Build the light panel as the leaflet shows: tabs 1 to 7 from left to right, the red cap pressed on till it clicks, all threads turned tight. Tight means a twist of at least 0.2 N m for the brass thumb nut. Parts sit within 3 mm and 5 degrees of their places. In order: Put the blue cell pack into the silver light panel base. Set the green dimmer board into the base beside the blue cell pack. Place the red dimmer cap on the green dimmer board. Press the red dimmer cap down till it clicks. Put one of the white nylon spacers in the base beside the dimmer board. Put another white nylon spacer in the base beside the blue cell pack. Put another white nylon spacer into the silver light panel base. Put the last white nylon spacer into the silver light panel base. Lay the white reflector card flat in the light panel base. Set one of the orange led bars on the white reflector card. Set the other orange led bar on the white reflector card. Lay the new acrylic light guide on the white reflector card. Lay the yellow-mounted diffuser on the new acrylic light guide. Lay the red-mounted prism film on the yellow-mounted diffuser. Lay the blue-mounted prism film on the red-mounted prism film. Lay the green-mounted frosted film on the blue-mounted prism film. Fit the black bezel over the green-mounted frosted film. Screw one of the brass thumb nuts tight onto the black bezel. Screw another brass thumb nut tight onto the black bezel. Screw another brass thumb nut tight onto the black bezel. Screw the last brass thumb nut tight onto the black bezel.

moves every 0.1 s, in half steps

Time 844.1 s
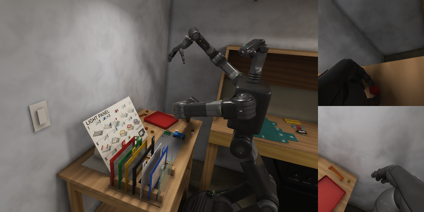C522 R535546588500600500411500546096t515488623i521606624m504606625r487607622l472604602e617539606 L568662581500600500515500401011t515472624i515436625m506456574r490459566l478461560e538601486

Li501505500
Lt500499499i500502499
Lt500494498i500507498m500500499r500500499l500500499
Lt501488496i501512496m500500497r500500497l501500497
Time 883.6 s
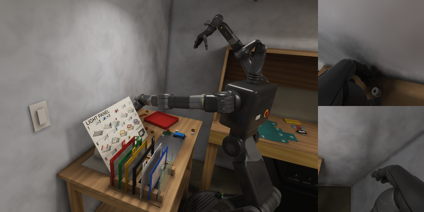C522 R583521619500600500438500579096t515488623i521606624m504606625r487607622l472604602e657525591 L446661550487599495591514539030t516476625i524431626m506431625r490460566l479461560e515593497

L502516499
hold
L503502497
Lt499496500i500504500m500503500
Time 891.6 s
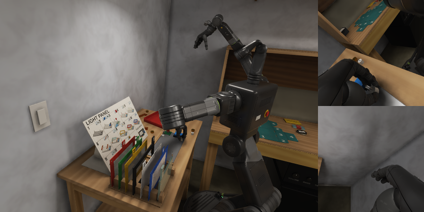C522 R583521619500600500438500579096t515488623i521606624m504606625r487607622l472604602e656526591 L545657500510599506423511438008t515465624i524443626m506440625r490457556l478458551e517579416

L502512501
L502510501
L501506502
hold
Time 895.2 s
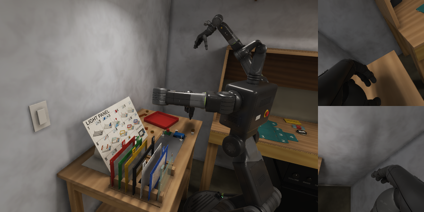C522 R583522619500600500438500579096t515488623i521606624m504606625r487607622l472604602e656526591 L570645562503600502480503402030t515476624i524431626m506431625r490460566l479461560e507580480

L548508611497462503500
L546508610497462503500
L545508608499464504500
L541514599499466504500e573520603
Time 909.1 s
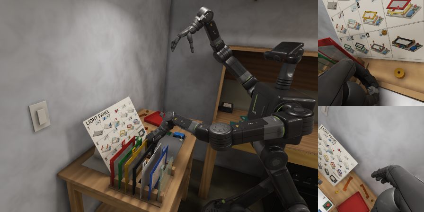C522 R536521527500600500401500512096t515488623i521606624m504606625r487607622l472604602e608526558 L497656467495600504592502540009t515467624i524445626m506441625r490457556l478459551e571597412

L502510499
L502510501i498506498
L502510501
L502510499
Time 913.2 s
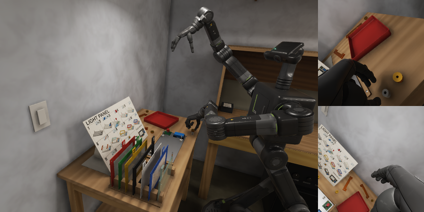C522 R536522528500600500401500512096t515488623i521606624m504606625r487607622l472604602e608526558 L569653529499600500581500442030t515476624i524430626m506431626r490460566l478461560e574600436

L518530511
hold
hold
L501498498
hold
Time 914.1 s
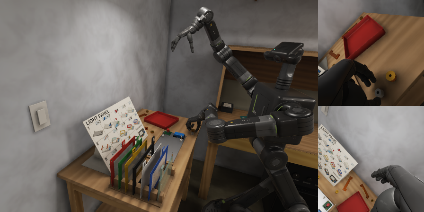C522 R536521527500600500401500512096t515488623i521606624m504606625r487607622l472604602e608526558 L570658530500600500580500440030t515476624i524430626m506431626r490460566l478461560e576605437

L501532496501500498500
L502526499e513528499
L502516499500500500500
hold
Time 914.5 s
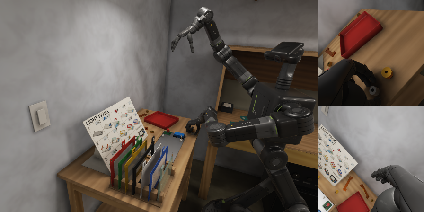C522 R536521527500600500401500512096t515488623i521606624m504606625r487607622l472604602e608526558 L570662530500600500580500440030t515476624i524430626m506431626r490460566l478461560e578610437

hold
Lt500498500i500504499m500504499
Lt500496500i500506499m500506499
Li500505500
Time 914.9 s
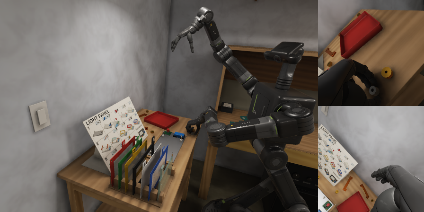C522 R536521527500600500401500512096t515488623i521606624m504606625r487607622l472604602e608526558 L570663530500600500580500440023t516473624i524435625m506435625r490460566l478461560e578610437

Lt499496500i500504500m500504500
Lt499496500i500504500m500504500
Lt500496500i500505500m500504500
Lt500496500m500504500
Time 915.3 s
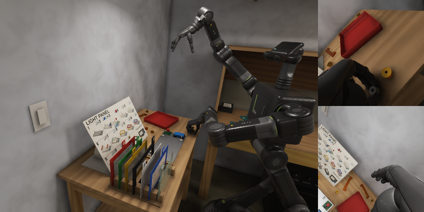C522 R536521527500600500401500512096t515488623i521606624m504606625r487607622l472604602e608526558 L570662530500600500580500440014t515469624i524440625m506440625r490460566l478461560e578610437

Lt500496500i500504500m500504500
Lt500496500i500505500m500504500
Lt500501500i500505500m500499500
Lt500495498i499501499m500501499
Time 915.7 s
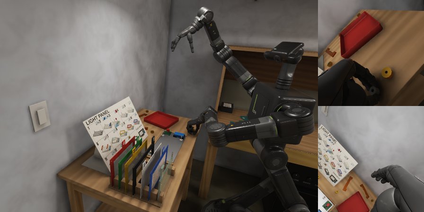C522 R536521527500600500401500512096t515488623i521606624m504606625r487607622l472604602e608526558 L570662530500600500580500440012t515469625i524443626m506441625r490460566l478461560e578610437

Lt501490497i499502498m500503498r500500497l500500498
Lt501489497l501500497
Lt501491498i499504499r500500497
Lt501493498m500504499r500500497l501499497
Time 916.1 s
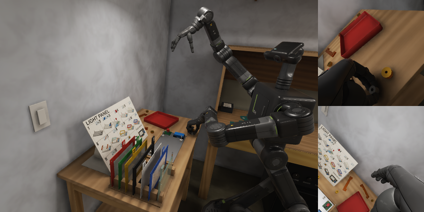C522 R536521527500600500401500512096t515488623i521606624m504606625r487607622l472604602e608526558 L570662530500600500580500440009t515466624i524442625m506441625r490460563l479461557e578610437

Lr500500497
Lr500500497l500500498
Lm500504498r500500497l500500498
L501482496
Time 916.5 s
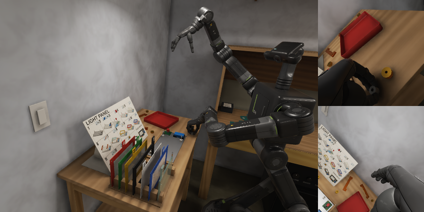C522 R536521527500600500401500512096t515488623i521606624m504606625r487607622l472604602e608526558 L570662530500600500580500440009t515466624i524442626m506442625r490460559l479460554e578610437

L498454493t500492498r500499497l500499498
L487436473
L470438442
L454454412r499499499l500499499e474472414
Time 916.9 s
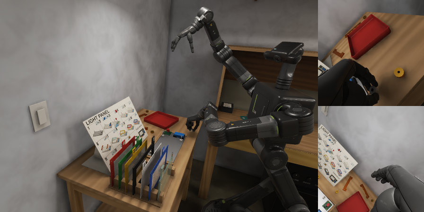C522 R536521528500600500401500512096t515488623i521606624m504606625r487607622l472604602e608526558 L566652524500600500580500440009t515466624i524442625m506442625r490459557l478459552e575606432

L443468397t501491497i499505498m500504498e479474397
L441478392r500499499l500499499e487478390
L441480390t501490497m500505498r500499499e495480391
L443482393e503480393
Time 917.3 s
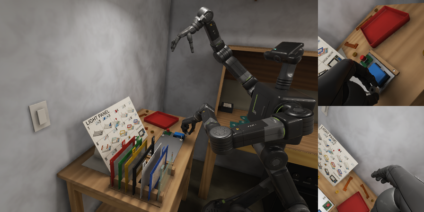C522 R536522527500600500401500512096t515488623i521606624m504606625r487607622l472604602e608526558 L554648503500600500580500440009t515466624i524442625m506442625r490458556l478458551e572601411

L443480393e510480397
L443480393e516478399
L441480390e521476402
L441482392e525476409
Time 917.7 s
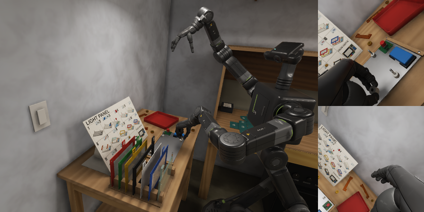C522 R536521527500600500401500512096t515488623i521606624m504606625r487607622l472604602e608526558 L543644482500600500580500440009t515466624i524442625m506442625r490458556l478458551e575597391

L443482393e529476417
L444482395
L444480395500502500500
L450490409
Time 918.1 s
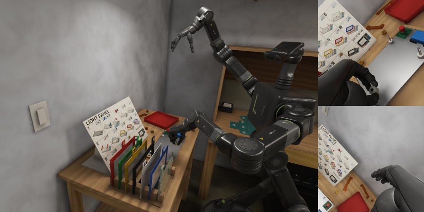C522 R536521527500600500401500512096t515488623i521606624m504606625r487607622l472604602e608526558 L531641462500600500580500440009t515466624i524442625m506442625r490458556l478458551e581593376

L461506431
L478516461r500499500
L492512483
hold
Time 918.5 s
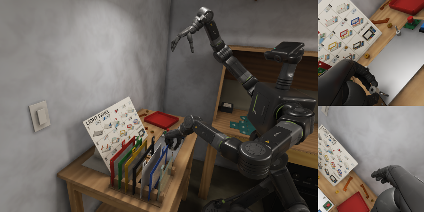C522 R536521527500600500401500512096t515488623i521606624m504606625r487607622l472604602e608526558 L527643454500600501580500439009t515466624i524442625m506442625r490457556l478458551e584593370

L502498501
hold
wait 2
L504500501
L504504501499500502500
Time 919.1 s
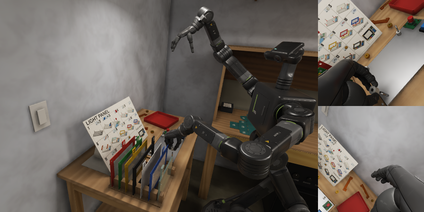C522 R536521527500600500401500512096t515488623i521606624m504606625r487607622l472604602e608526558 L527643454500600500580500440009t515466624i524442625m506442625r490457556l478458551e584593370

L505508504501500504500
L505510504
L506510502
L504510501499500502500
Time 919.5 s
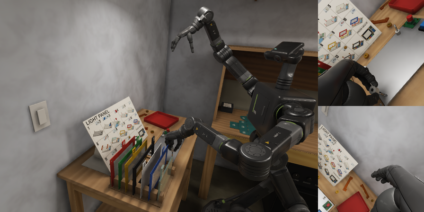C522 R536521527500600500401500512096t515488623i521606624m504606625r487607622l472604602e608526558 L527646455498600501580502440009t515466624i524442625m506442625r490457556l478458551e585594370

L502510501
L502510501
L502510501
L502512501
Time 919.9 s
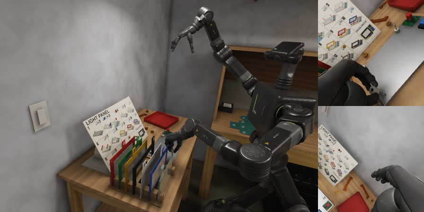C522 R536521527500600500401500512096t515488623i521606624m504606625r487607622l472604602e608526558 L527648455498600500580502440009t515466624i524442625m506442625r490457556l478458551e585595370

L502512501
L502510501
L502508501
L502510501
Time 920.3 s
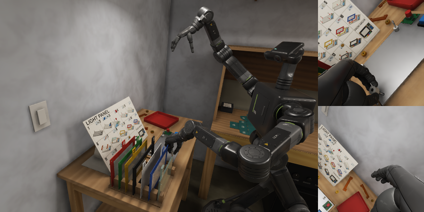C522 R536521527500600500401500512096t515488623i521606624m504606625r487607622l472604602e608526558 L527650455498600500580502440009t515466624i524442625m506442625r490457556l478458551e585596370

L502510501
L502510501
L502510501
L504510501e500500500
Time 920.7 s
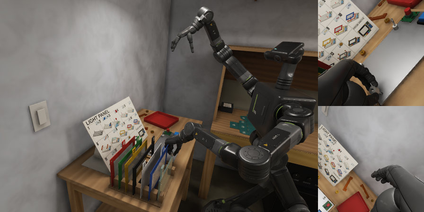C522 R536521527500600500401500512096t515488623i521606624m504606625r487607622l472604602e608526558 L527653455498600500580502440009t515466624i524442625m506442625r490457556l478458551e585598371

L502510501
L502508501
R504498501 L502510501
L502510501
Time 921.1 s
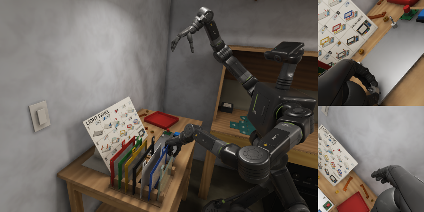C522 R536521527500600500401500512096t515488623i521606624m504606625r487607622l472604602e608526558 L527655455498600500580502440009t515466624i524442625m506442625r490457556l478458551e585598371

L502510501
L502510501
L502510501
L502510501
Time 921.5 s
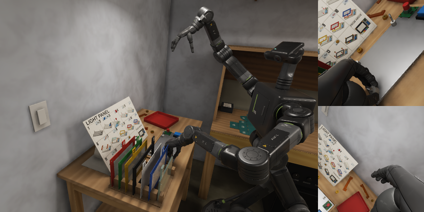C522 R536521527500600500401500512096t515488623i521606624m504606625r487607622l472604602e608526558 L527658455498600500580502440009t515466624i524442625m506442625r490457556l478458551e585599371

L502510501
L502510501
L502508501
hold
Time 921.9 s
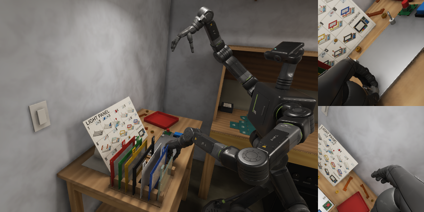C522 R536521527500600500401500512096t515488623i521606624m504606625r487607622l472604602e608526558 L527660455498600500580502440009t515466624i524442625m506442625r490457556l478458551e586600371

hold
Lt500492498i499504499m500504498
Lt500497499i500501499m500501499
Lt500501500i500499500m500499500
Lt500501500i500499500m500499500
Lt500502500i500498500m500498500
Lt500502500i500497500m500497500
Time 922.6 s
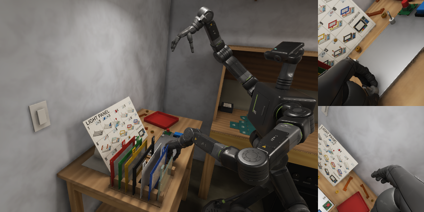C522 R536521527500600500401500512096t515488623i521606624m504606625r487607622l472604602e608526558 L527660455498600500580502440014t515469624i524440625m506440625r490457556l478458551e586600371

Lt500506500i500493500m500493500r500501501l500501501
Lt500506500i500492500m500492500r500500503l500500503
Lr500501504l501502505
Lr500503505l500501503
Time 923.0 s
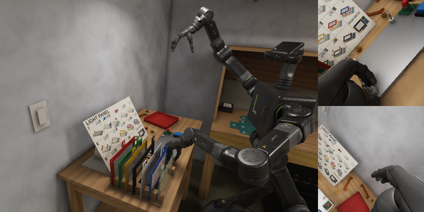C522 R536521527500600500401500512096t515488623i521606624m504606625r487607622l472604602e608526558 L527660455498600500580502440027t515474624i524432625m506432625r490458560l478460555e586600371

L502492501r500502506l501502505
L502468501
L502440501r500499503
L502422501r500500502
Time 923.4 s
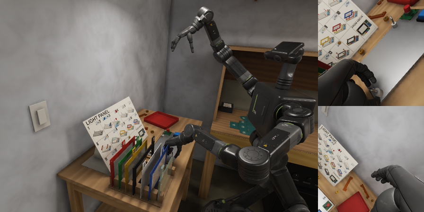C522 R536521527500600500401500512096t515488623i521606624m504606625r487607622l472604602e608525558 L527653455498600500580502440028t515475624i524432625m506431625r490459565l479461559e585598371

L504424501l500500501e494464492
L502450499e495474495
L502478501e499488496
L502496501500500500500e500498500
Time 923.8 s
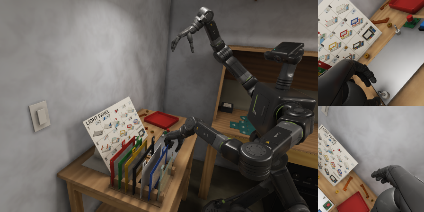C522 R536521527500600500401500512096t515488623i521606624m504606625r487607622l472604602e608526558 L527645455498600500580502440028t515475624i524432625m506431625r490460566l479461560e585593370

hold
L502500501
Lt500501501i500498501m500500501
Lt500509502i500489503m500494502r500500503l501500501
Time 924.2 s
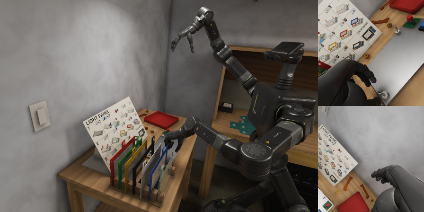C522 R536521527500600500401500512096t515488623i521606624m504606625r487607622l472604602e608526558 L527645455498600501580502440030t515476625i524430626m506431625r490460566l479461560e585593370

Lt500522502i499480502m499482503r499499525l502503513
Lt501529500i498470499m498470501r497475550l499491538
Lt500528497i497474496m498475500r496441550l493460546
Lm498481498r498441529l491438530
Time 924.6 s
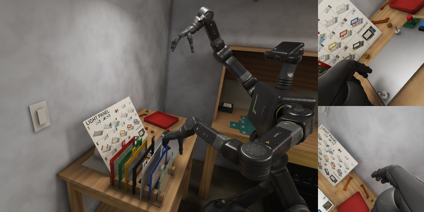C522 R536521527500600500401500512096t515488623i521606624m504606625r487607622l472604602e608526558 L527645455498600501580502440092t515507625i522398626m505401627r487422622l475440606e585593370

Li499494498m499490498r500458506l494449507
Lt500503499r501483498l499473495
Lr500492499l501488495
L502480501t500495502i500506501m500505500r500505499l501509503
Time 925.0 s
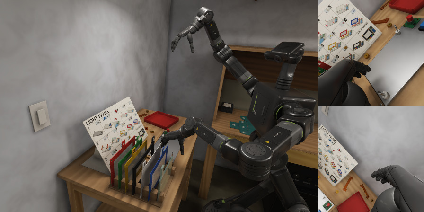C522 R536521527500600500401500512096t515488623i521606624m504606625r487607622l472604602e608526558 L527645455498600501580502440096t515512623i521394624m504394626r487394622l472399604e585593370

L502450501t500489501i500512501m500511500r500511500l500510504
L502416501t500485501i500512501m500511500r500511500l500510504
L502392501i500511500m500511500r500511500l500508500
L499380496500498500500i500511500m500511500r500511500l500509500
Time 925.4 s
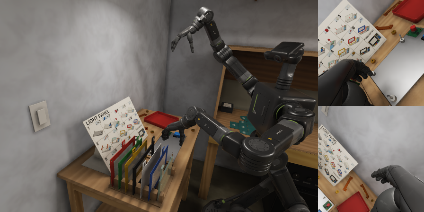C522 R536521527500600500401500512096t515488623i521606624m504606625r487607622l472604602e608526558 L527629454497600501580503440072t515496625i521411626m504408626r487409622l473416610e584588369

L494376486t500496499i500510500m500512500r500511500e494442498
L479390465500494500500t500492500i500510500m500512500r500511500l499509499e503446490
L461412439500488500500t500489500i500511500m500512500r500512500l500510500
L444442416501482498500t500491500i500512500m500512500r500512500l500510500
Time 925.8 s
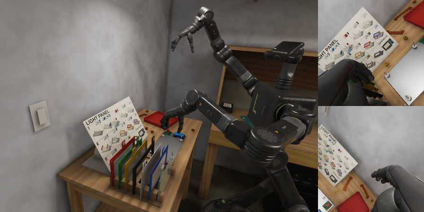C522 R536521527500600500401500512096t515488623i521606624m504606625r487607622l472604602e608525558 L522610446497600501583503444048t515487625i521424626m504424626r487424622l473428609e584578368

L437472404499480498500t500490500i500513500m500513500r500512500l500505500
L433490396499480498500t500490500i500512500m500513500r500512500l500505500
L431498396501480498500t500489500i500507500m500506500r500506500l500504500
L435508399501482498500t500488499i500504499m500504499r500504500
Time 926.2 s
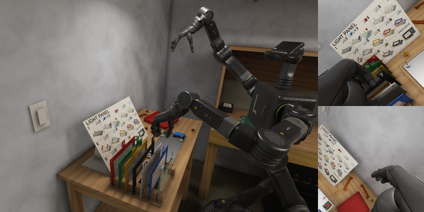C522 R536521527500600500401500512096t515488623i521606624m504606625r487607622l472604602e608525558 L510608429499600500589501454026t515477625i521437626m504436626r487436622l472434609e587577364

L439524406500482500500t500496499i500504499m500503499
L454544427498486499500t500498500i500501500m500502500e503512497
L471562455498490499500m500499500e503514497
L488556482t501494499i500502500m500501500e502518499
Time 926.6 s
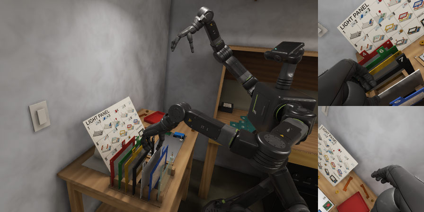C522 R536521527500600500401500512096t515488623i521606624m504606625r487607622l472604602e608526558 L500617414501600500593499463019t515472625i521439626m504438625r487437622l473436609e588580363

L499530496499498502500t500497500i500499500m501500500e503512497
L501504502t500497499i500501499m500501500e500504500
Lt500500501i500498500
Li500499500
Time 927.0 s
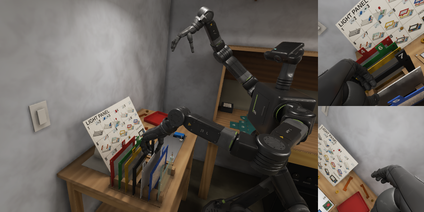C522 R536521527500600500401500512096t515488623i521606624m504606625r487607622l472604602e608526558 L500620413500600500593500464015t515468625i521439625m504439625r487437622l473436609e588581363

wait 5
L503496503
hold
L503496503
hold
hold
L501512502
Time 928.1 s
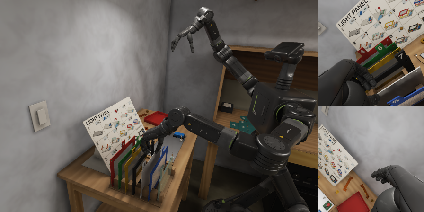C522 R536521527500600500401500512096t515488623i521606624m504606625r487607622l472604602e608526558 L500620414500600500593500464015t515468625i521438625m504439625r487437622l473436609e588581363

L501526502
L502534501
L502530501
L502528501
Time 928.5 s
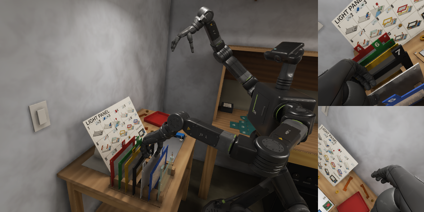C522 R536521527500600500401500512096t515488623i521606624m504606625r487607622l472604602e608526558 L499625414500600500593500464015t515468625i521438625m504439625r487437622l473436609e588584363

L503526503
L503516503
hold
hold
